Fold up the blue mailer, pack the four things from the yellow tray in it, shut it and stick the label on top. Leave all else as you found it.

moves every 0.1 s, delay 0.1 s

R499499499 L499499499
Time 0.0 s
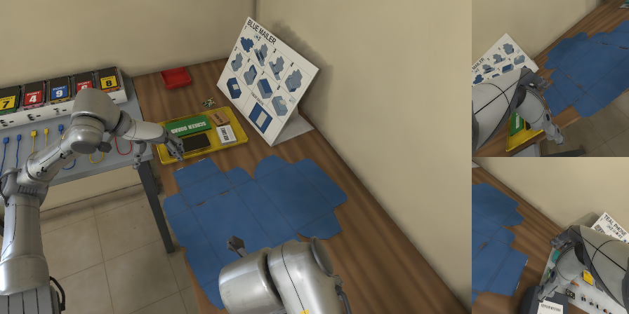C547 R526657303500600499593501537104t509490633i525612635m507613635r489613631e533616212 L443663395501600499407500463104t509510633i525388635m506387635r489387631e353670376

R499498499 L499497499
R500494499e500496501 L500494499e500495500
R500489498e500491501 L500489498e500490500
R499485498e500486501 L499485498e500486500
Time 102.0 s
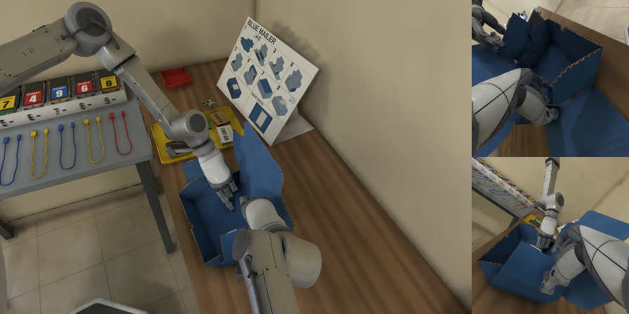C547 R503667347490594532471467590026t515521622i517580623m507547581r489543571e509591231 L486693392525595517455496589031t516466634i523386634m506452623r489454622e406588434

R516500466t500501500e491511467
R518494461
R514489463500499501500
R513484461501498501500
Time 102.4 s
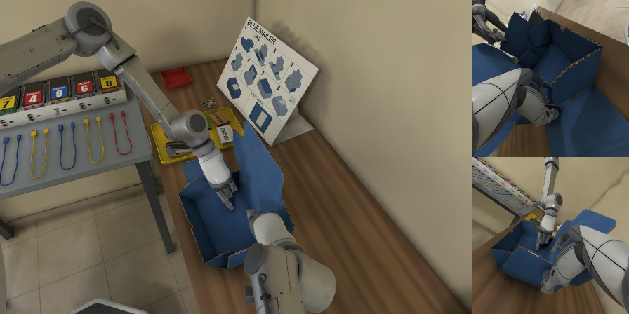C547 R509665334491594532471466590026t515522622i517580623m507547581r489543571e505593216 L486693392525595517455496589031t516466634i523387634m506452623r489454622e406588434

R511485455502497501500t500499500e483500463
R510487456502497501500
R508489464
R505494480501499502500
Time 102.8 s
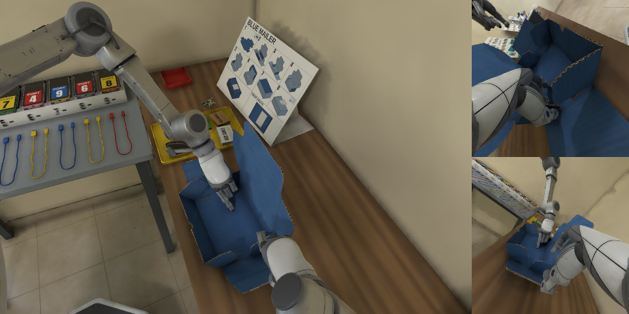C547 R513659316490593535468464588026t515521622i517580623m507547581r489543571e497592201 L486693392525595517455496589031t516466634i523386634m506452623r489454622e406588434

hold
hold
R501501501
hold
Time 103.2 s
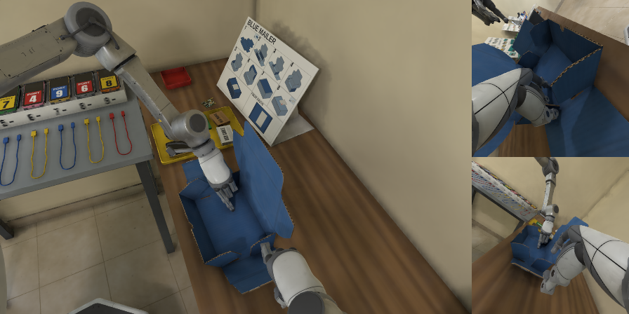C547 R514658313488593535468463587026t515521622i517580623m507547581r489543571e497593200 L486693392525595517455496589031t516466634i523387634m506452623r489454622e406588434

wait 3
R501501501
hold
R501501501
hold
hold
Rt500499502i500501502
Rt498495507i501508508m499501512r500499505
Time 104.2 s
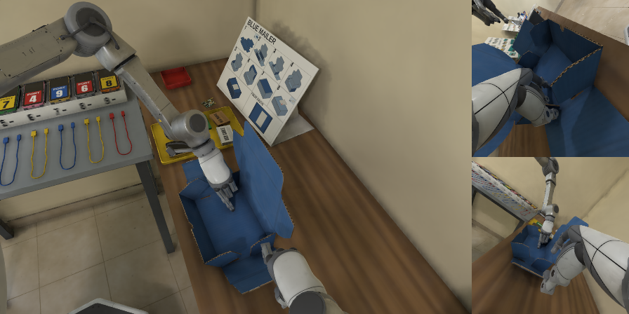C547 R514658313488593535468463587027t515521622i517581624m507547581r489543571e497593200 L486693392525595517455496589031t516466634i523387634m506452623r489454622e406588434

Rt496484512i502520512m498515537r499501526
Rt495474510i504526509m499539550r498529553
Rt496477504i506522503m500561539r498559553
Rt498486499i506508500m501552517r501559532
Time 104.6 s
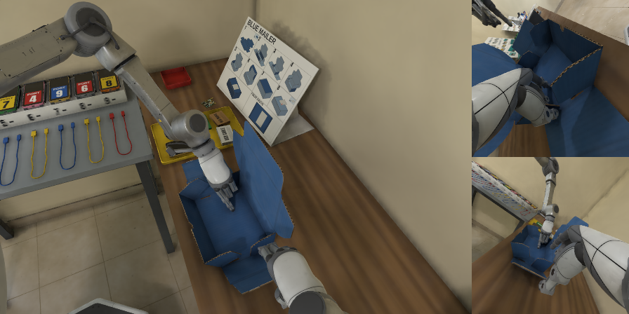C547 R514658313488593535468463587083t510497635i521609636m505583632r487568625e497593200 L486693392525595517455496589031t516466634i523387634m506452623r489454622e406588434

Rt499493498i504503499m501525502r501538507
Rm501510499r501519498
Rr500511498
R504505497501500500500t501506501i501502499m500496501r500498499
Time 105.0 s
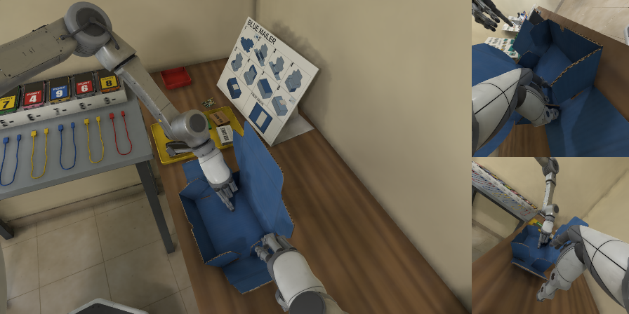C547 R514658313488593535468463587103t509490633i524608636m507612635r488611631e497593200 L486693392525595517455496589031t516466634i523387634m506452623r489454622e406588434

R510514489504500501500t502510501i501498499m500490501r500490500
R516523482508500503500t502512501i500495499m500487501r500488500
R519529478510500504500t502511500i500494499m500488500r500490500
R518533480510500504500t502511500i500493499m500489500r500490500e488549495
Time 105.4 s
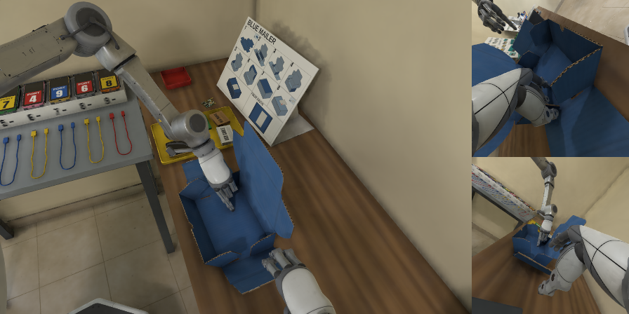C547 R519666306485589544469453583081t511503634i525602636m506599636r488599631e494603197 L486693392525595517455496589031t516466634i523386634m506452623r489454622e406588434

R513535486510500504500t502510500i500492500m500490500r500495500e486556499
R506535495509500504500t501505500i500490500m500495500r500495500e486557505
R500532506508500503500t501504500i500495500m500496500r500496500e486553510
R495523516506500502500t500502500i500496500e490542513
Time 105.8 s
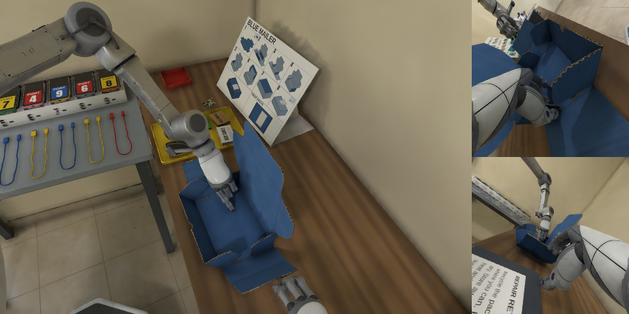C547 R522679304481581556472441575062t512512634i525592636m506590636r488591631e488626199 L486693392525595517455496589031t516466634i523386634m506452623r489454622e406588434

R491512523504500501500t500502500i500499500
R489504527502500501500t500510499i500494500m500497499r500499500
R488502528502500501500t501517498i500491499m500495499
R488500528t500498500i500499500m500501500
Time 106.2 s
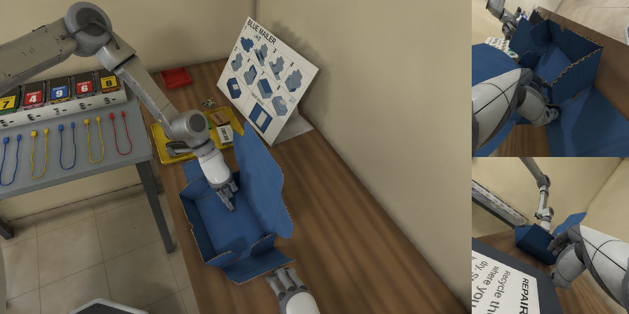C547 R518682314479577560472437572048t514521633i525586635m506586635r488589631e487634204 L486693392525595517455496589031t516466634i523387634m506452623r489454622e406588434

R485496526502501501500e503503508
R482495523502501501500m500505500
R481497520502500501500
R482498519502500500500m500503500
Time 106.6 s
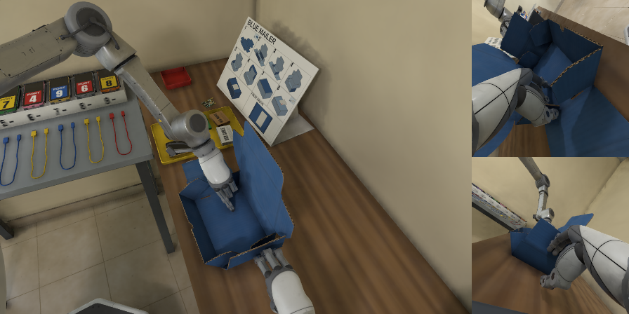C547 R511680324478576562474435571059t513514634i525588636m506589635r488589631e488636206 L486693392525595517455496589031t516466634i523386634m506452623r489454622e406588434

R484498517
R486497516502500500500
R490495515503500501500m500499500e502503507
R493495516503500502500m500498500
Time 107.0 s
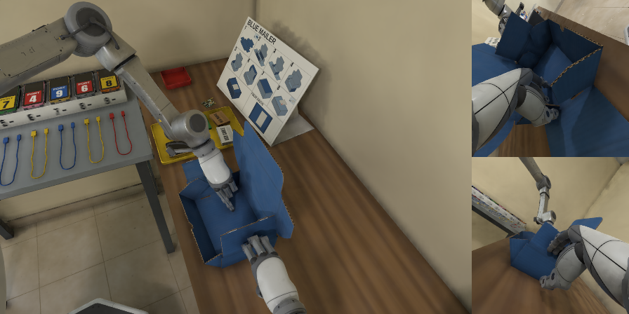C547 R505679331478574564474432569059t512513634i524587635m506590635r488589631e488637208 L486693392525595517455496589031t516466634i523386634m506452623r489454622e406588434

R493496517503500501500
R493498518
R493500518498500499500i501505500
R493502518493500498500
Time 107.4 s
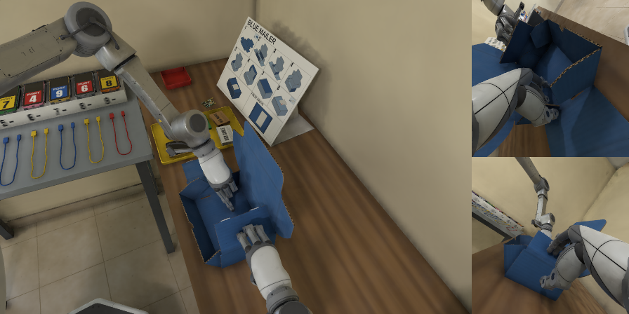C547 R502677338478572565474431568058t512513634i524586635m506589635r488589631e489638212 L486693392525595517455496589031t516466634i523387634m506452623r489454622e406588434

R494504517487500496500i501505500
R497503513484500494500i500502500e529455516
R501502510486500495500i500499500e526456516
R504502509488500496500
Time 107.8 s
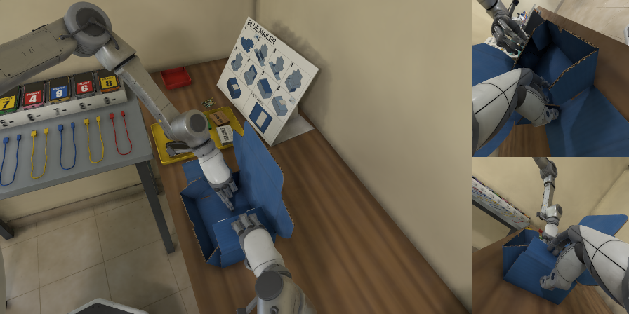C547 R500678343482584551470446579059t512513634i525590635m507587634r488589631e499623218 L486693392525595517455496589031t516466634i523386634m506452623r489454622e406588434

R505503509489500496500m500502502
R505505508491501497500m499503503
R503506505494501498500i499499500
Rm499504503
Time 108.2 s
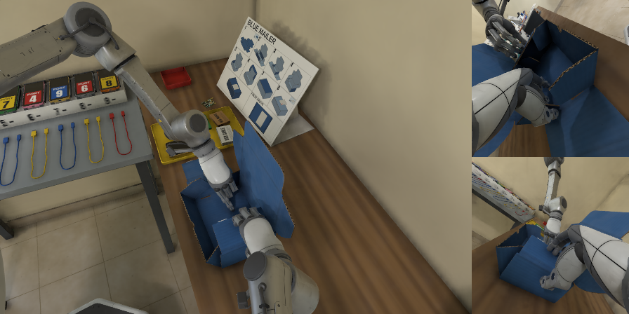C547 R501677344486589543469455584059t512513634i525589635m507587634r488589631e504614223 L486693392525595517455496589031t516466634i523386634m506452623r489455622e406588434

Ri499498500m498504503
Rm498505503
Rm498505504
hold
R501510504493500499500
R500512508486500497500
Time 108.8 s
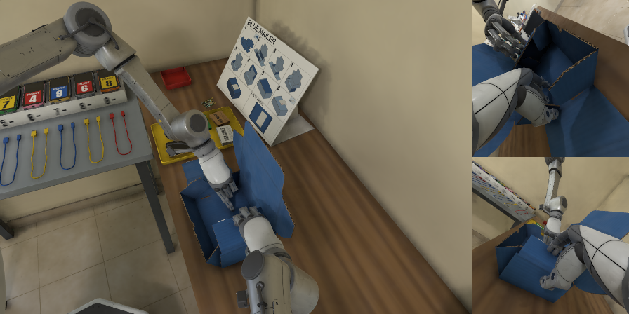C547 R501677344486590542468455584058t512513634i525588635m507588635r488589631e505612224 L486693392525595517455496589031t516466634i523387634m506452623r489455622e406588434

R500515510481500494500i500501500m498505503
R500520509479500493500m498507504e515450545
R502526506478500494500e511459547
R503532503477501494500i501506502m498511505
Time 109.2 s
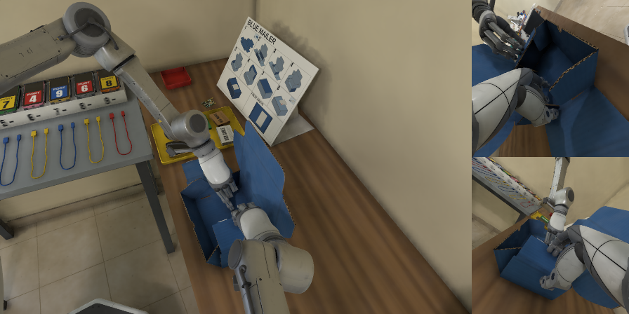C547 R501675346493597525465474590054t512513634i524584633m506583634r488589631e510592237 L486693392525595517455495589031t516466634i523387634m506452623r489455622e407588434

R505538499478501494500m499514505
R504504503502500502500t500502500i501507504m499513506r500498500 L503504503499500501500
Ri501508504m498515506
Ri500503501 L503504502503499501500i506502501
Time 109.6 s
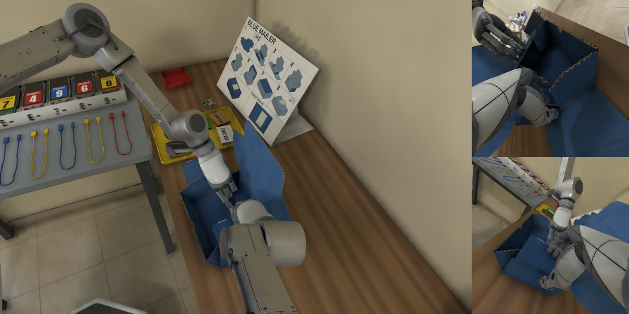C547 R501674347493597522466477591060t513514634i525589636m506591638r488588631e510591237 L487693393526596513455500589029t516465633i526389635m506452623r489456621e404589435

Ri500497499m499506501 L499504501
R499504499497500498500m499504501
Li503501500
Rt497483500i499512500m501486498r500490500 Li503502501
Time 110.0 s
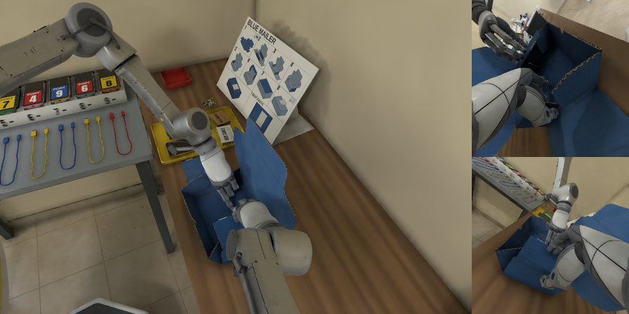C547 R502675347494598521465478591059t513515634i525587635m505593638r489587631e510590238 L487693393525596514455498589028t516465633i527390636m506451623r489456621e405588435

Rt498487502i498505501m501484498
Rt498488501i499503501
Rt498488499i500501501r500497500
Rt498489498i500503501
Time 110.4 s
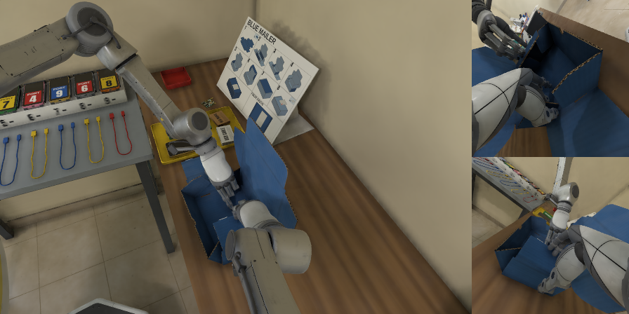C547 R502675348494598521465478591073t510500635i524593637m506585636r489578631e510589238 L487693393525596515455498589028t516465633i527390636m506451623r489456621e406588434

Ri500504500
Ri500505500
Ri500505500
Ri500504500
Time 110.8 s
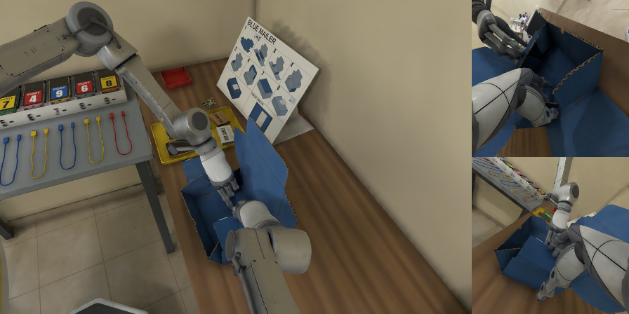C547 R502675348494598521465478591085t509490633i524600637m506584636r489577631e510589238 L487693393525596515455498589028t516465633i527390636m506451623r489456621e406588434

Ri500504500
Ri500505499
Ri500506499
Ri501506498
R499505499498503500500
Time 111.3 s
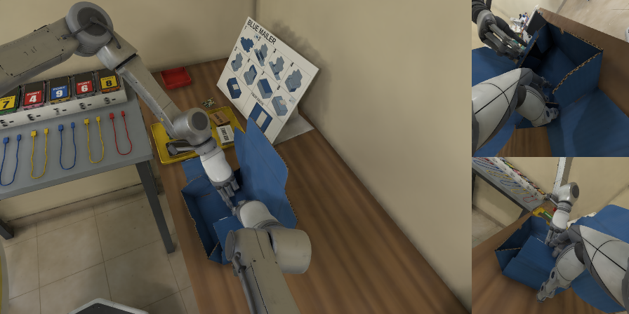C547 R502675348494598521465478591090t509490633i524608636m506583636r489577631e510589238 L487693393525596515455498589028t516465633i527390636m506451623r489456621e406588434

R496506500499508501500i500503499e500501502 Le505501498
R492506500499511502500
R488506500500512503500m500496500
R486507501500516503500
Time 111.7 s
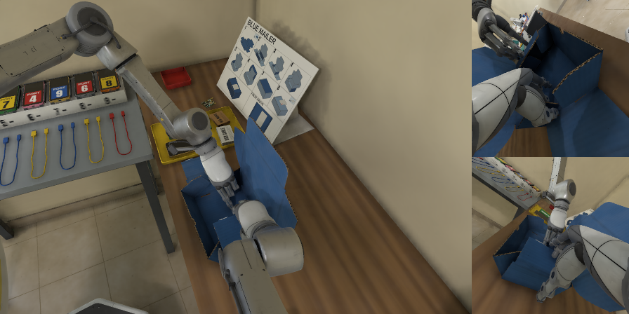C547 R500675348495598521476478594089t509490633i524611635m506580635r489577631e509596233 L487693393525596515455498589028t516465633i528391636m506451623r489456621e406588434

R485507500502517504500
R481509495506514504500
R478510491510511503500
R476509488511510503500
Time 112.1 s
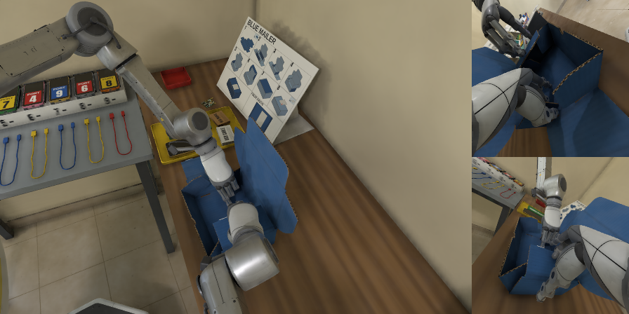C547 R493675348495596529497471596089t509490633i524611635m506578634r489577631e500623221 L487693393525596515455498589028t516465633i528391636m506451623r489456621e406588434

R477508488510509503500
R481507489507509502500
R484506491506510502500
R486506491506511502500m500495499
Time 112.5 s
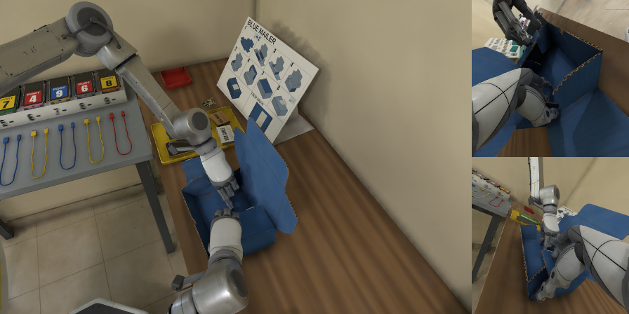C547 R485676344497590543510457590090t509490633i524611635m506582636r489577631e485643211 L487693393525596515455498589028t516465633i528391636m506451623r489456621e406588434

R488505493505511501500m500493499
R491505496502511500500m500491498
R494505500501512500500m500490498
R496505501500512500500m500490497
